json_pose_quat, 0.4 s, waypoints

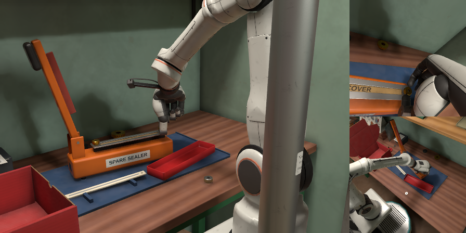R 596 -122 97, 3 -2 -100, 82 -58 4, 12, tips 24 43 154, 25 91 156, 9 61 104, -14 57 93, -30 56 84. Camera -309 541 507, 75 -59 -30, -62 -78 -1
{"arm": {"position": [0.596, -0.122, 0.097], "rotation": [0.015, 0.888, 0.460, 0.009], "gripper": 0.012, "thumb": [0.024, 0.043, 0.154], "index": [0.025, 0.091, 0.156], "middle": [0.009, 0.061, 0.104], "ring": [-0.014, 0.057, 0.093], "little": [-0.030, 0.056, 0.084]}}

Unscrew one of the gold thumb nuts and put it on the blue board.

{"arm": {"position": [0.597, -0.122, 0.097], "rotation": [0.018, 0.896, 0.444, 0.006], "gripper": 0.010, "thumb": [0.024, 0.045, 0.154], "index": [0.025, 0.088, 0.157], "middle": [0.009, 0.062, 0.104]}}
